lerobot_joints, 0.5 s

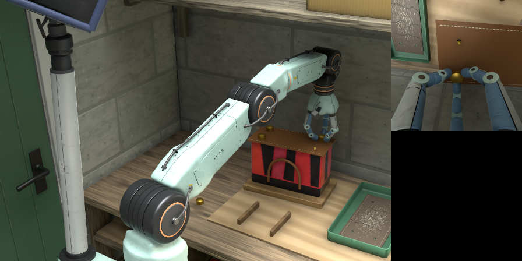R joints 8 58 30 1 85 -77, 686 -100 203, 3 0 -100, 37 93 1, 21, tips 0 -19 146, 17 9 145, -16 9 145. Torso joints 308. Base. Camera -788 -693 990, 73 53 -44, 57 -82 -5
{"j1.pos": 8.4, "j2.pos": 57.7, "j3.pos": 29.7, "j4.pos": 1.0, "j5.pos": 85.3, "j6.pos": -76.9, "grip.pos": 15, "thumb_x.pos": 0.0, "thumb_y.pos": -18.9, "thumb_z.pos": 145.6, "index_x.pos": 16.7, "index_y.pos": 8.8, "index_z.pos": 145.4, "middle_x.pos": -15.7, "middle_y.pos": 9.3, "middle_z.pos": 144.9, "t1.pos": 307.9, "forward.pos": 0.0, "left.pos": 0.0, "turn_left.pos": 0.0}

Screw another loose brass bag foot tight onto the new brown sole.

{"j1.pos": 8.5, "j2.pos": 56.8, "j3.pos": 31.1, "j4.pos": 1.4, "j5.pos": 84.6, "j6.pos": -12.5, "grip.pos": 5, "thumb_x.pos": 0.0, "thumb_y.pos": -10.1, "thumb_z.pos": 141.6, "index_x.pos": 5.5, "index_y.pos": 3.2, "index_z.pos": 139.9, "middle_x.pos": -5.0, "middle_y.pos": 1.5, "middle_z.pos": 138.6, "t1.pos": 307.9, "forward.pos": 0.0, "left.pos": 0.0, "turn_left.pos": 0.0}
